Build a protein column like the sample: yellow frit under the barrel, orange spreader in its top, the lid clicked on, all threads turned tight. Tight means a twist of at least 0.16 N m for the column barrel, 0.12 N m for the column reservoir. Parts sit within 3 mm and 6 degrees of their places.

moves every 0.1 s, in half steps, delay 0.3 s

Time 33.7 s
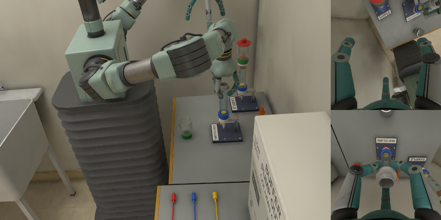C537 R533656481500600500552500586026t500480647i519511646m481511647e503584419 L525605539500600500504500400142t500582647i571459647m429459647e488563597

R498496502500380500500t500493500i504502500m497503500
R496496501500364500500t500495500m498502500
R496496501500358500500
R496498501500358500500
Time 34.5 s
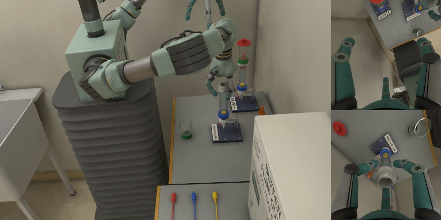C537 R533656481500600500449500586040t500472647i524514646m476514647e502582420 L525605539500600500504500400142t500582647i571459647m429459647e488563597

R496496501500358500500e499494506
R496496501500356500500
R496498501500356500500
R498498500502356500500
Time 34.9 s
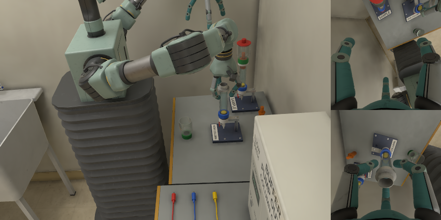C537 R533656481500600500401500510040t500472647i524514646m476514647e502581420 L525605539500600500504500400142t500582647i571459647m429459647e488563597

R498498500502358500500
R498498500502358500500
R498498500500358500500
R498498500500358500500e501494508
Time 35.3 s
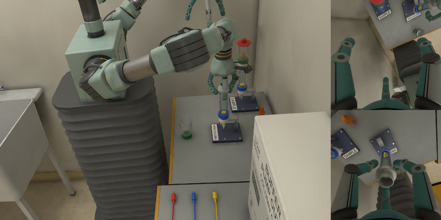C537 R533656481500600500426500433040t500472647i524514646m476514647e502580420 L525605539500600500504500400142t500582647i571459647m429459647e488563597

R498498500500358500500
R496496501500358500500
R496496501500360500500
R496498501500376500500
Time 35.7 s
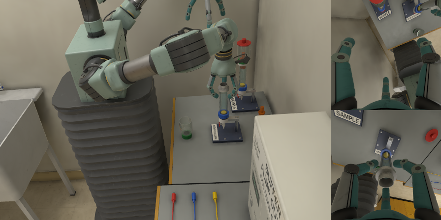C537 R533656481500600500489500401040t500472647i524514646m476514647e502580421 L525605539500600500504500400142t500582647i571459647m429459647e488563597

R498498500500398500500t500505500i497498501m504498500
R498498500500434500500t500506500m504497500
Rt500506500i496497500m504497500
R498498500500488500500t500506500i495497500m505497500
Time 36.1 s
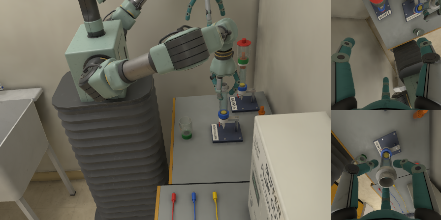C537 R533656481500600500570500429040t500472647i524514646m476514647e502579421 L525605539500600500504500400142t500582647i571459647m429459647e488563597

Rt500506500i495497500m505498500
Rt500501500i495497500m501500500
R498498500500504500500t500505497i494496497m506496497
R498498500500526500500t500510495i488493493m513493493
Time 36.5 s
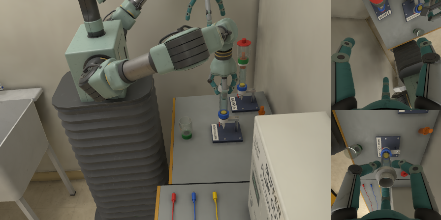C537 R533656481500600500584500446029t500478647i520512647m480511647e502579421 L525605539500600500504500400142t500582647i571459647m429459647e488563597

R498498500500556500500t500511495
R496498501500594498500m512493494
R496498501500620498500
R496498501500636498500e502502502
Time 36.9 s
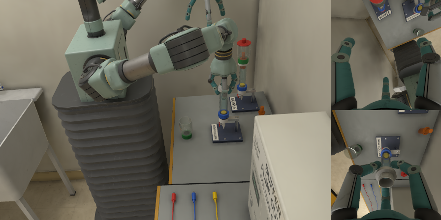C537 R533656481499600500580500440026t500480647i519510647m482511646e502579421 L525605539500600500504500400142t500582647i571459647m429459647e488563597

R498496500500640500500i488494494
R498496500500642500500
R498498498500642500500
R496498499500642500500
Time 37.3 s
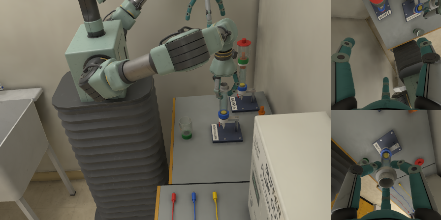C537 R533656481500600500535500406026t500480646i519510647m482511646e502580421 L525605539500600500504500400142t500582647i571459647m429459647e488563597

R496498499500642500500m510492495
R496498501500642500500e503502504
R496498501500644500500i487495494m511492494
R496496501498644500500t500512495i485494493m513491493
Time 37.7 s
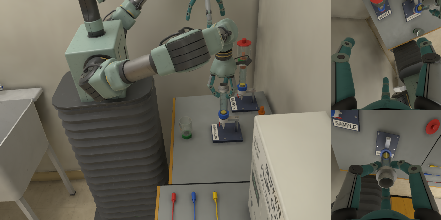C537 R533656481500600500454500411026t500480647i519510646m482511646e502580420 L525605539500600500504500400142t500582647i571459647m429459647e488563597

R496496501498642500500t500510496i488495495m511492495
R496496501500642500500i487494494
R496498501500642500500t500512495i486493493m513491493
R496498501500642500500t500513494i484492492m515490492
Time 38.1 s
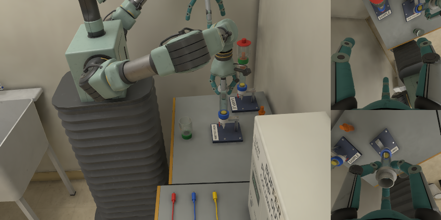C537 R534656481500600500401500484026t500480647i518510646m482510646e502581420 L525605539500600500504500400142t500582647i571459647m429459647e488563597

R496498501500642500500t500514494i483492492
R496496501500642500500e503502504
R496496501500642500500m516490492
R496496503500642500500
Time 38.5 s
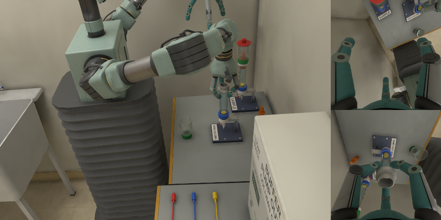C537 R533657481500600500422500562025t500480647i518510646m482510646e502582419 L525605539500600500504500400142t500582647i571459647m429459647e488563597

R496498503500640500500
R496498503500624500500
R496496503500602500500
R496496503500564500500
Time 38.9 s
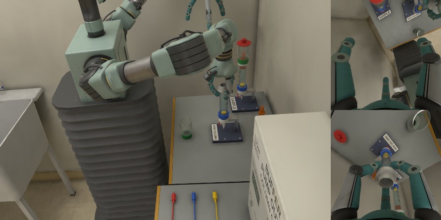C537 R533657481500600500482500598025t500480646i518511646m481510646e502582419 L525605539500600500504500400142t500582647i571459647m429459647e488563597

R498496502500532500500
hold
hold
hold
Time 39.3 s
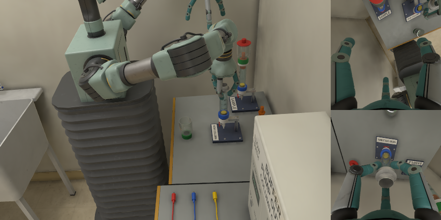C537 R533657481500600500544500590025t500480647i518511646m481510646e503583419 L525605539500600500504500400142t500582647i571459647m429459647e488563597

Rt500507497i492495496m508495496
R498496500500496500500t500499500i499500500m501500500
R498496500500472500500t500498500i501501500m499501500
R496496501500444500500t500498500i502502500m498501500
R496498501500408500500t500497500i503502500m497502500
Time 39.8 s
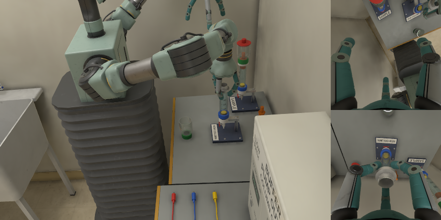C537 R533657481500600500548500588027t500479647i518511647m481510647e503583419 L525605539500600500504500400142t500582647i571459647m429459647e488563597

R496498501500382500500t500494500i505502500m495503500
R498498500500366500500m496503500
R498498500500360500500t500497500m498502500
R498498500500358500500
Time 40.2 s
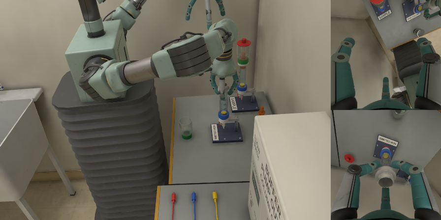C537 R533657481500600500506500600034t500475647i521513647m478512647e503583419 L525605539500600500504500400142t500582647i571459647m429459647e488563597

R498498500500358500500e499490508
R498498500500358500500
R496498501500358500500
R496496501500358500500
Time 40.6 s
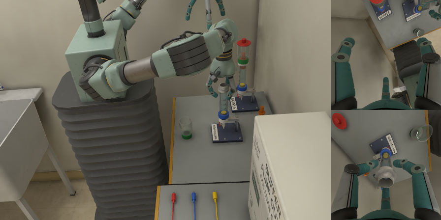C537 R533657481500600500438500579040t500472647i524514647m476514647e503582419 L525605539500600500504500400142t500582647i571459647m429459647e488563597

R496498501500360500500
R498498500500360500500
R498498500500360500500
R498498500502358500500
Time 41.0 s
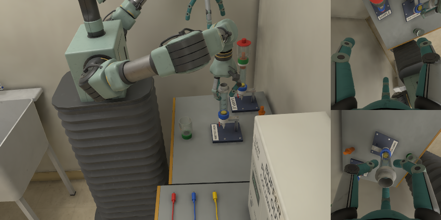C537 R533657481500600500400500508040t500472647i524514647m476514647e502581420 L525605539500600500504500400142t500582647i571459647m429459647e488563597

R498496500502358500500
R496498501502358500500
R496498501500358500500
R496498501500360500500e501494508
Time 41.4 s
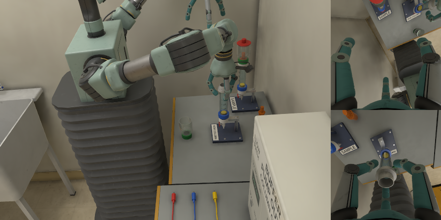C537 R533657481500600500426500432040t500472647i524514647m476514647e502580421 L525605539500600500504500400142t500582647i571459647m429459647e488563597

R498496500500360500500
R498496500500360500500
R498496500500362498500
R498498500500376500500
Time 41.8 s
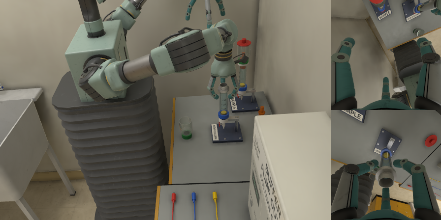C537 R533657481499600500500500400040t500472647i524514647m476514647e502580420 L525605539500600500504500400142t500582647i571459647m429459647e488563597

R498498500500398500500t500505500i496497500m504498500
R498498500500434500500t500506500i495497500m505497500
Rt500506500i495497500
Rt500506500i495497500m505497500
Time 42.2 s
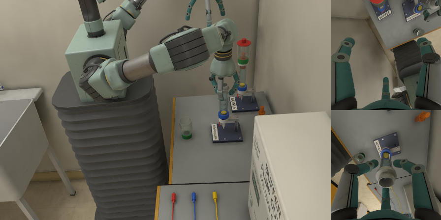C537 R533657481500600500570500429040t500472647i524514647m476514647e502579421 L525605539500600500504500400142t500582647i571459647m429459647e488563597

R496496501500498500500t500506500i495497500m505497500
R496498501500498500500t500503499i496498499m503498499
R498498500500502500500t500507496i490495495m509495495
R498498500500526500500t500512494i484491491m515491491
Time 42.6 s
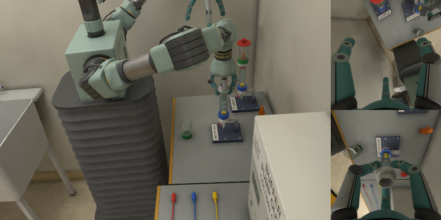C537 R533657481500600500584500445028t500479648i519511648m480511648e502579421 L525605539500600500504500400142t500582647i571459647m429459647e488563597

R498498498500556500500t500514493i483490490m517490490
R498496500500594500500t500513494
R496496501500620500500m516491492e503502504
R496496501500636500500
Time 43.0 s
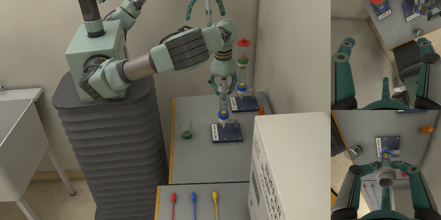C537 R533657481500600500580500440026t500480647i518510647m482511646e502579421 L525605539500600500504500400142t500582647i571459647m429459647e488563597

R496496501500640498500
R496496501500642498500
R496496501500642500500
R496496501500642500500
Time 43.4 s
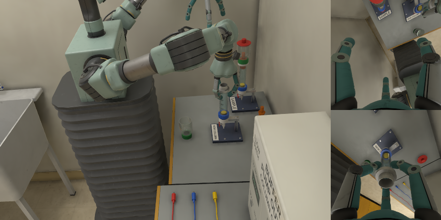C537 R533657481500600500514500401025t500480646i518510647m482511646e502580421 L525605539500600500504500400142t500582647i571459647m429459647e488563597

R496496501500642500500e503502504
R496496501500642500500
R496496501500644500500
R496496501500644500500
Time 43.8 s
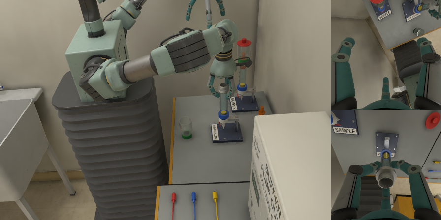C537 R533657481500600500445500416025t500480646i518510647m482511646e502580420 L525605539500600500504500400142t500582647i571459647m429459647e488563597

R496496501500642500500i483492491m515490492
R496496501500642500500
R496496501500642500500
R496496501500642500500e505506503
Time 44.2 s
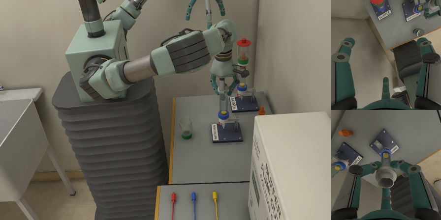C537 R533657481500600500400500495025t500480647i518510647m482511646e502581420 L525605539500600500504500400142t500582647i571459647m429459647e488563597

R496496501500642500500
R496496501500642500500
R496496501500642500500
R496496501500642500500
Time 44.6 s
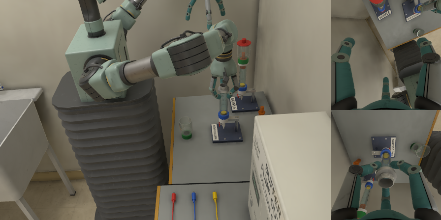C537 R533657481500600500429500570025t500480646i518510646m482510646e502582420 L525605539500600500504500400142t500582647i571459647m429459647e488563597

R496496501500640500500e505506503
R496496503500624500500
R498496502500602500500
R498496500500564500500
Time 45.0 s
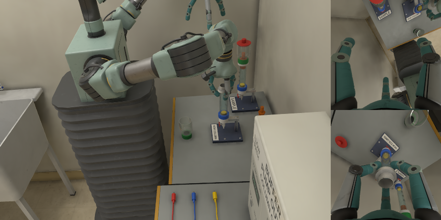C537 R533657481500600500503500600025t500480646i518510646m481510646e503583419 L525605539500600500504500400142t500582647i571459647m429459647e488563597

R498496500500532500500
hold
hold
hold
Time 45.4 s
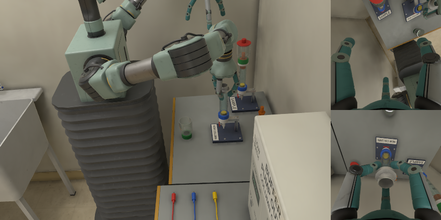C537 R533657481500600500547500588025t500480646i518510646m481510646e503584419 L525605539500600500504500400142t500582647i571459647m429459647e488563597

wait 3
R498494502
hold
hold
Rt500510496i488493494m512493494
R498494500500496500500t500503498i496498498m504497498
R498494500500474500500t500499500i501500500m499500500
R498496500500444500500t500498500i502501500m498501500
R496496501500408500500t500497500i502502500m497502500
